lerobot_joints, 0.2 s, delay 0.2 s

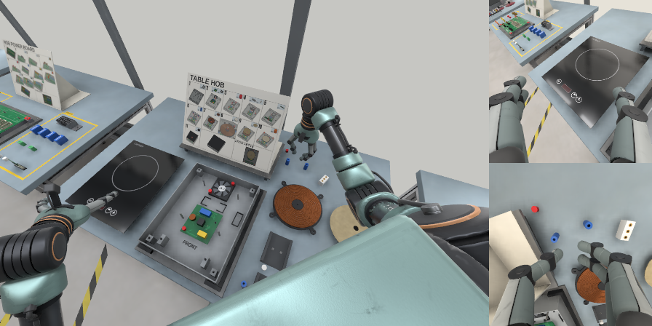R joints 22 32 92 33 -113 151, 499 -416 961, 0 0 -100, -87 -50 0, 21, tips 0 -20 146, 12 19 147, -12 18 147. L joints -6 15 139 0 -80 91, 505 297 1068, 80 13 -59, -2 -97 -24, 126, tips 0 75 145, 12 -74 147, -12 -74 147. Torso joints 782. Base. Head -22 52. Camera 118 -24 1537, 57 -23 -79, -37 -93 0
{"right_j1.pos": 22.1, "right_j2.pos": 32.0, "right_j3.pos": 91.5, "right_j4.pos": 32.6, "right_j5.pos": -113.3, "right_j6.pos": 151.0, "right_grip.pos": 17, "right_thumb_x.pos": 0.0, "right_thumb_y.pos": -19.9, "right_thumb_z.pos": 145.6, "right_index_x.pos": 11.5, "right_index_y.pos": 18.8, "right_index_z.pos": 146.8, "right_middle_x.pos": -11.5, "right_middle_y.pos": 18.4, "right_middle_z.pos": 146.6, "left_j1.pos": -5.9, "left_j2.pos": 14.7, "left_j3.pos": 138.7, "left_j4.pos": 0.1, "left_j5.pos": -79.9, "left_j6.pos": 90.7, "left_grip.pos": 100, "left_thumb_x.pos": 0.0, "left_thumb_y.pos": 75.1, "left_thumb_z.pos": 145.4, "left_index_x.pos": 11.5, "left_index_y.pos": -74.1, "left_index_z.pos": 146.5, "left_middle_x.pos": -11.5, "left_middle_y.pos": -74.1, "left_middle_z.pos": 146.5, "t1.pos": 782.3, "forward.pos": 0.0, "left.pos": 0.0, "turn_left.pos": 0.0, "pan.pos": -22.0, "tilt.pos": 52.0}

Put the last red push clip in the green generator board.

{"right_j1.pos": 22.1, "right_j2.pos": 32.0, "right_j3.pos": 91.6, "right_j4.pos": 32.6, "right_j5.pos": -113.4, "right_j6.pos": 151.0, "right_grip.pos": 17, "right_thumb_x.pos": 0.0, "right_thumb_y.pos": -19.9, "right_thumb_z.pos": 145.5, "right_index_x.pos": 11.5, "right_index_y.pos": 18.9, "right_index_z.pos": 146.7, "right_middle_x.pos": -11.5, "right_middle_y.pos": 18.5, "right_middle_z.pos": 146.5, "left_j1.pos": -5.9, "left_j2.pos": 14.8, "left_j3.pos": 138.8, "left_j4.pos": 0.2, "left_j5.pos": -79.9, "left_j6.pos": 90.8, "left_grip.pos": 100, "left_thumb_x.pos": 0.0, "left_thumb_y.pos": 75.2, "left_thumb_z.pos": 145.4, "left_index_x.pos": 11.5, "left_index_y.pos": -74.1, "left_index_z.pos": 146.5, "left_middle_x.pos": -11.5, "left_middle_y.pos": -74.1, "left_middle_z.pos": 146.5, "t1.pos": 782.2, "forward.pos": 0.6, "left.pos": -0.6, "turn_left.pos": 0.0, "pan.pos": -22.0, "tilt.pos": 52.0}
